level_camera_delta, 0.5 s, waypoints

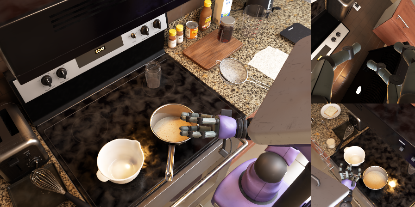R 81 726 500, -99 0 12, -8 -72 -69, 57, tips 18 -11 147, 18 62 147, -18 15 147, -18 -59 147. Camera 1975, -1 78 62, 100 1 0

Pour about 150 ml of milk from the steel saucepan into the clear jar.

R500553500500500500501t500500500i500500500m500500500r500500500
